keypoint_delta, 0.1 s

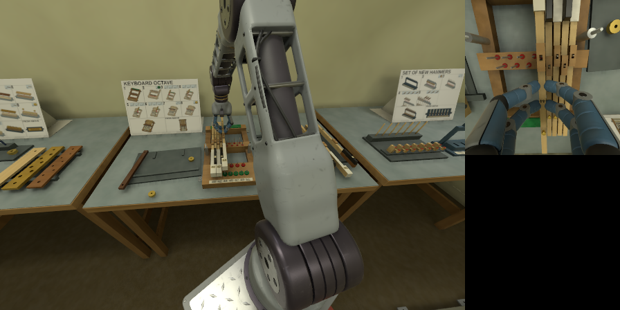R -49 437 673, 0 100 -1, -100 0 -8, 4, tips 19 -10 145, 18 10 145, -18 10 145, -18 -10 145. Base. Head -35 43. Camera 542, 0 68 74, 100 0 0

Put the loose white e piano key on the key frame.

R499508499498499500507499501t500523487i500466478m500467479r500534479 B500500500
